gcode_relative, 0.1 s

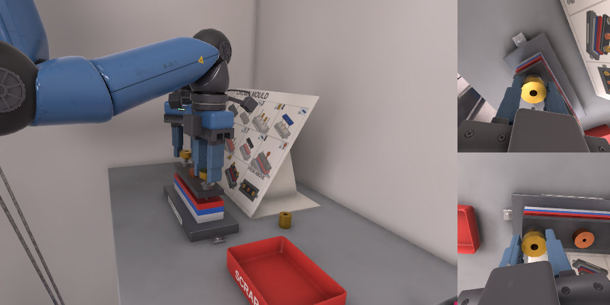R 446 -41 978, -1 0 -100, -25 97 1, 35. L 446 115 979, -1 0 -100, 75 -66 -1, 35. Base. Camera 269 -539 1159, 39 88 -26, 92 -40 3

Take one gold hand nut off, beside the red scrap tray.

T1 G91 G1 X0.0 Y0.0 Z0.0 A0.0 B0.0 C0.0 S25.9
T2 G91 G1 X-0.1 Y0.0 Z-0.9 A0.0 B-0.3 C0.2 S45.0
